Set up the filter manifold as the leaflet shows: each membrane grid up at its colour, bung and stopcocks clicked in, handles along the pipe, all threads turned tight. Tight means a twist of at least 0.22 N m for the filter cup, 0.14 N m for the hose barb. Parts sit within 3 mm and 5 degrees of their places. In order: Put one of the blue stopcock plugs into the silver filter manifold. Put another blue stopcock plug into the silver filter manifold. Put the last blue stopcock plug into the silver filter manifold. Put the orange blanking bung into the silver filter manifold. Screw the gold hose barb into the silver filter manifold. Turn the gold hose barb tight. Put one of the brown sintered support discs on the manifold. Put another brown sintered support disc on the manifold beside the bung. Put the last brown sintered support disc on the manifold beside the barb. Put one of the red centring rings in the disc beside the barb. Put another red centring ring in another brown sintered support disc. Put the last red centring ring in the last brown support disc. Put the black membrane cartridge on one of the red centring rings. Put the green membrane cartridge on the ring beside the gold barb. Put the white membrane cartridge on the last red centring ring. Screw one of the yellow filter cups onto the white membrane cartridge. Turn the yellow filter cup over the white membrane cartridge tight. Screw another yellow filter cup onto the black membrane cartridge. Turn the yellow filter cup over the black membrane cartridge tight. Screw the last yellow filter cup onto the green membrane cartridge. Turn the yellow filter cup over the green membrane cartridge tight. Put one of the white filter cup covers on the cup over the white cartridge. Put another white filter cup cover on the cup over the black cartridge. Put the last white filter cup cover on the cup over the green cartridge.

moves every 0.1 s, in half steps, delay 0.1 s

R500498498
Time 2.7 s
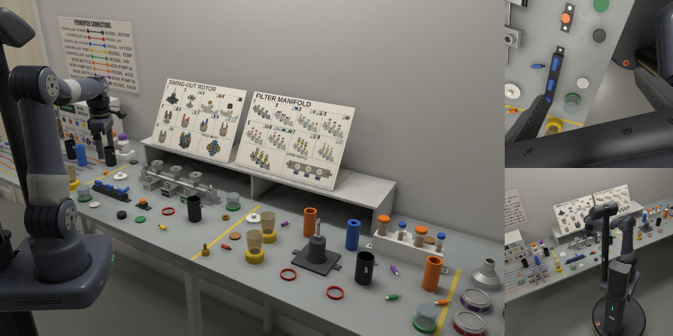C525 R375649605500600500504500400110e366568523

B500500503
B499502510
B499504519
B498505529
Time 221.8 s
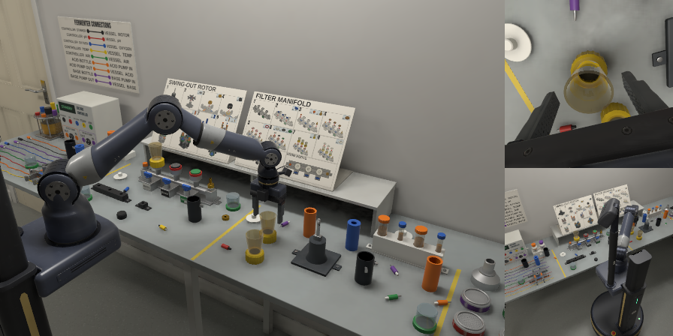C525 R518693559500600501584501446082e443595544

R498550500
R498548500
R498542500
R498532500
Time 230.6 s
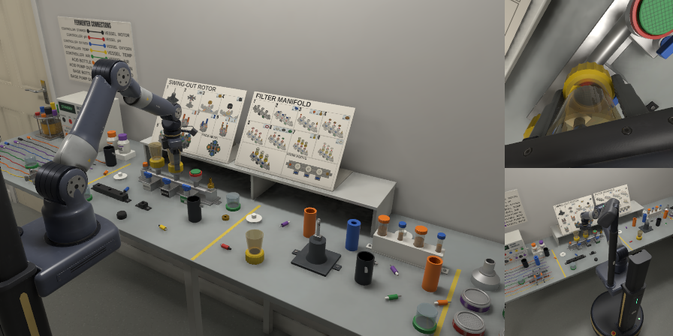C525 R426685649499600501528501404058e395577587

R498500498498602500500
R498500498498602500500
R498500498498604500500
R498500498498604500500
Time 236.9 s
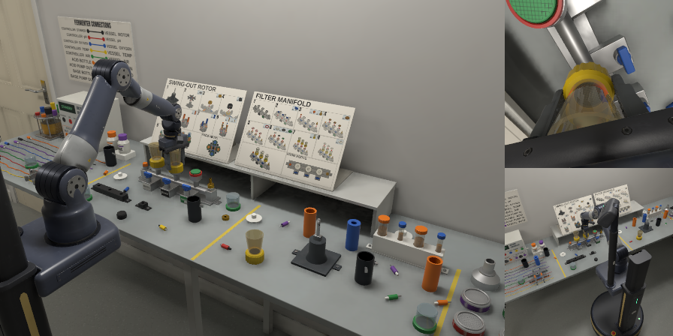C525 R426685649500600501425500434058e395577587

R498498498500608500500
R498498498500608500500
R498498498500600500500
R498498498500560500500
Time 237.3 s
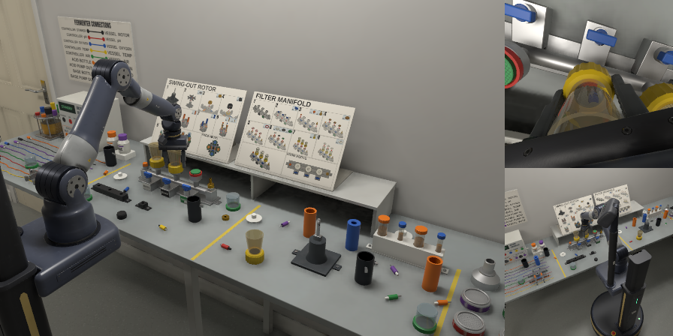C525 R426685649500600501401500510058e395577587

R498498498500520500500
hold
hold
R498498498500500500511
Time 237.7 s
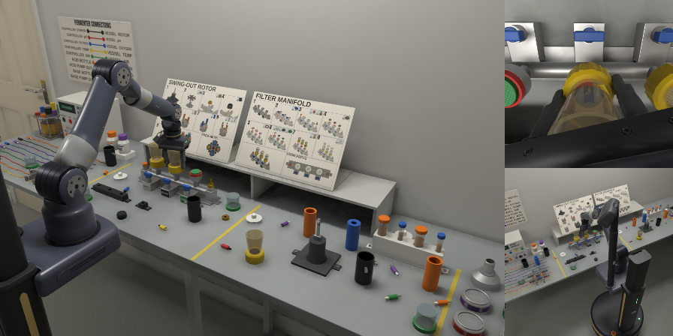C525 R426685649500600501404500527058e395577587

hold
hold
hold
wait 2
R500498498500492500500
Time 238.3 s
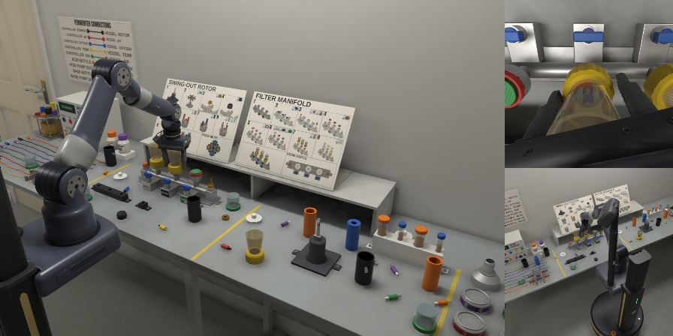C525 R426685649500600501404500527069e395577587

R500498498500456500500
R500498498500416500500
R500498498500398500500
R500500498500394500500
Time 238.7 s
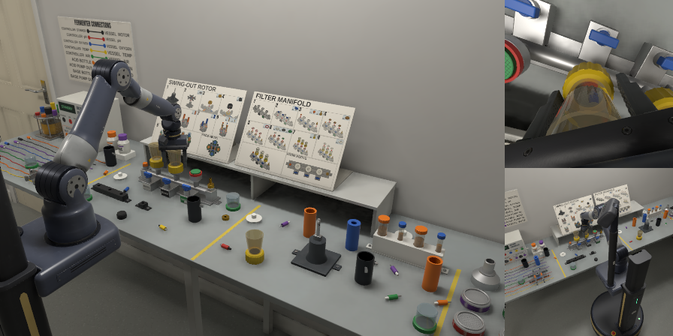C525 R426685649500600500401500484069e395577587

R500500498500392500500
R498498498500396500500
R498498498500396502500
R500498498500394502500
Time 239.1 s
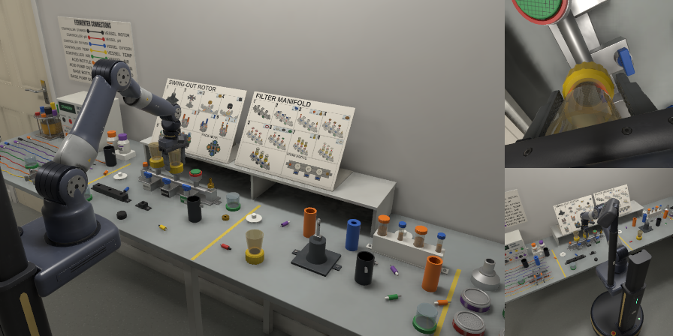C525 R426685649500600500444500417069e395577587

R500498498500394500500
R500498498502394500500
R500498498500392500500
R501498496500392500500
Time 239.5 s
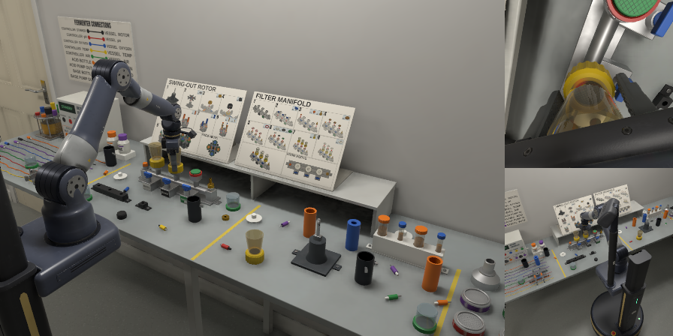C525 R426685649500600500521501402069e395577587

R498498498500394500500
R500498498500394500500
R500500498500394502500
R501500496500394502500
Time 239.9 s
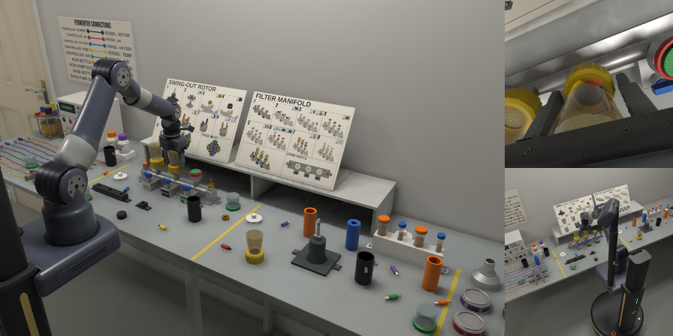C525 R426685649500600500585500448069e395577587

R500498498500394500500
R498498498500402500500
R498498498500440500500
R500498498500478500500
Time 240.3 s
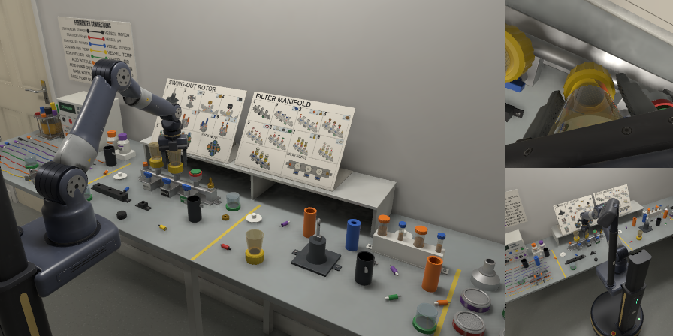C525 R426685649500600500598500519069e395577587

R500498498
R500500498500500500481
hold
hold
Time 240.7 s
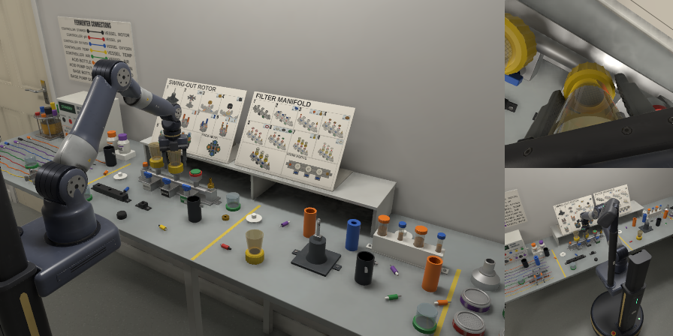C525 R426686649500600500597500524061e395577587

hold
hold
hold
R498500498502508500500
R498500498500546500500
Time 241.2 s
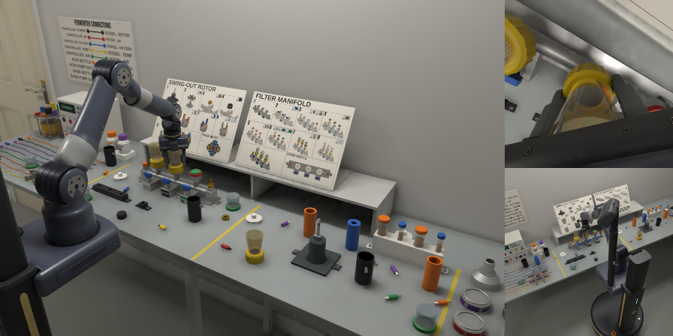C525 R426686649500600500597500523058e395577587

R498500498500584500500
R498500498500602500500
R498500498500606498500
R498498498500606498500
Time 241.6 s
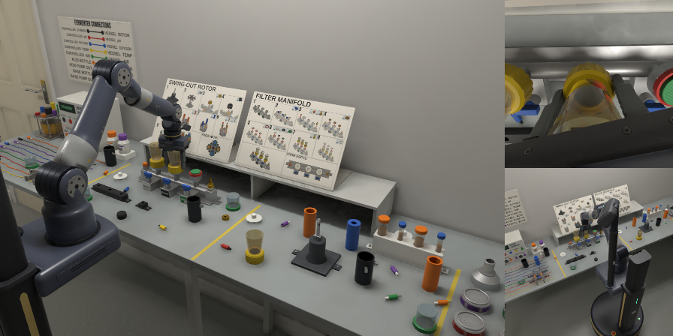C525 R426686649499600500592501461058e395577587

R498498498500604498500
R498498498500604498500
R498498498500604500500
R498498498498606500500
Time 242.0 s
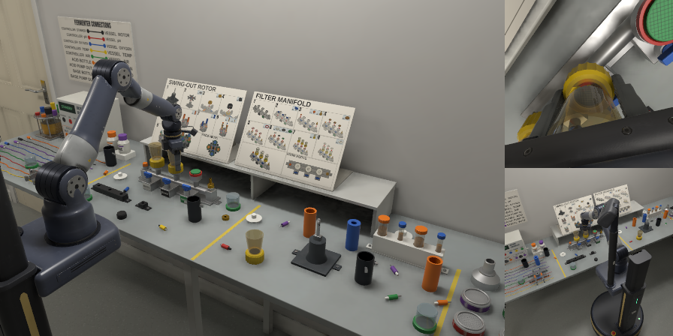C525 R426686649499600501536501407058e395577587

R498498498498606500500
R498498498498606500500
R498498498498606500500
R498498498498606500500
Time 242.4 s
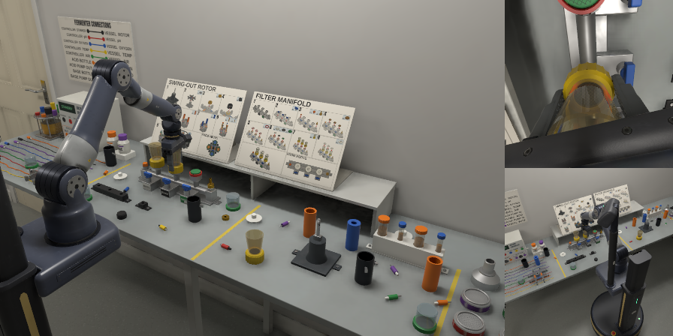C525 R426686649500600501457501410058e395577587

R498498498498606500500
R498498498498606500500
R498496498500598500500
R498496498500562500500
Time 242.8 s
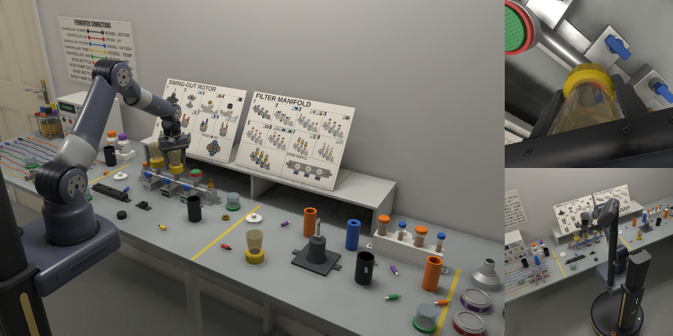C525 R426686649500600501405500468058e395577587

hold
R498496498500508500500
hold
hold
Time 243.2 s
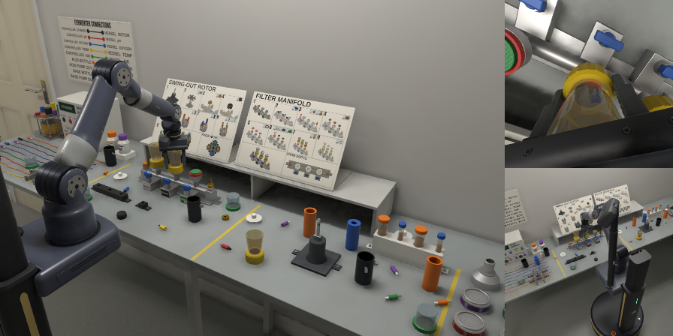C525 R426686649500600500401500483058e395577587

R498496498500504500515
hold
hold
hold
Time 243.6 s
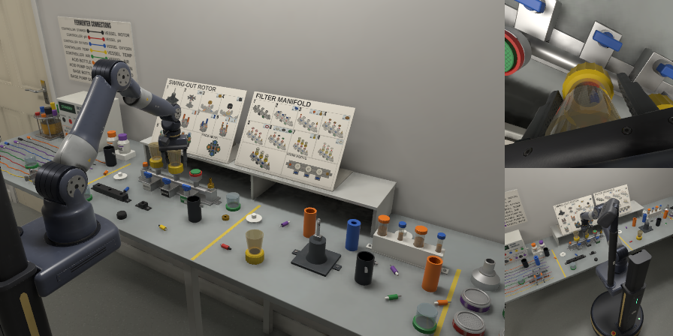C525 R426686649500600500401500485073e395577587

hold
hold
R500486498
R500470498
R500448498
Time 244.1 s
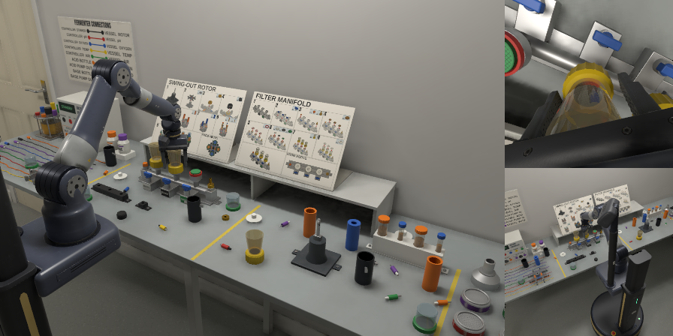C525 R426685649500600500401500485073e395577587

R500434498
R500428498
R503430495500498500500
R513434478500488500500
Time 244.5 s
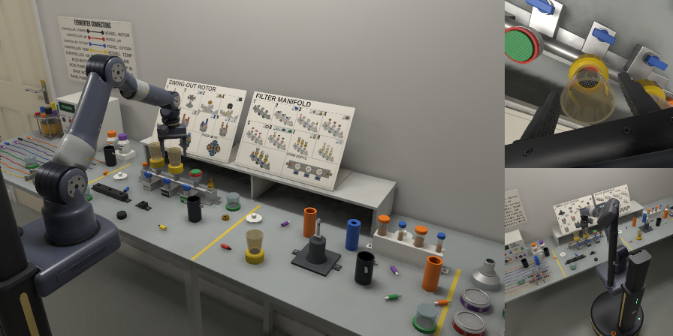C525 R426672649500600500401500485073e392572582

R528448457500476502500
R545464432500462502500
R555478416500452500509
R561486409500448500500
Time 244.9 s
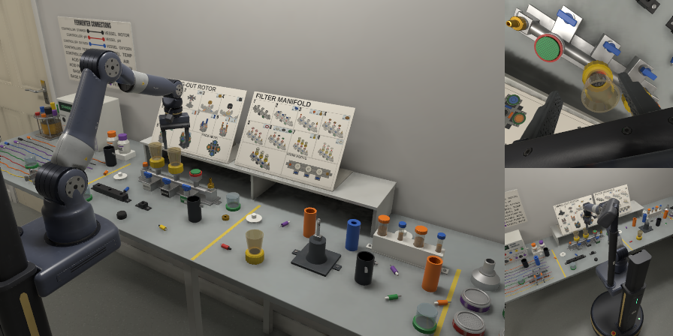C525 R432660640500600500405500468073e392566574

R561492407500448500500
R561494409500448500500
R561496409500446500500
R563498407498444500500
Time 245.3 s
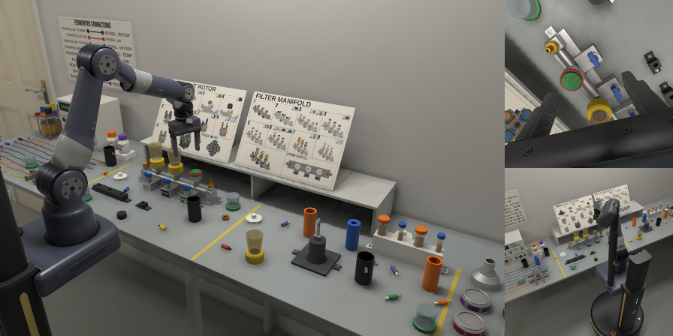C525 R445658620500600501425500434082e395562563

R561498409498446500500
R563498409500446500500
R563498409500446500500
R561500409498446500500
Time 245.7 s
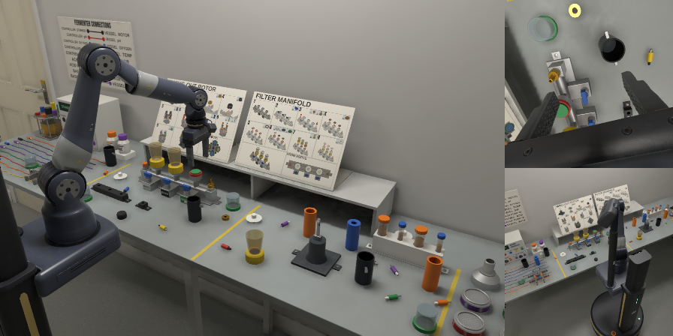C525 R459658600500600501459501409082e399560554

R561500409498446500500
R560500411500448500500
R563500409500446500500
R563500409500446498500
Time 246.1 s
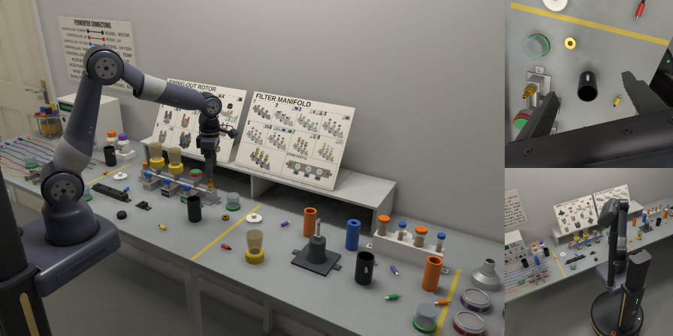C525 R473658580499600501498501400082e404561548

R561504409500446498500
R560508411498446500500
R562512411498446500500
R560518411500448500500
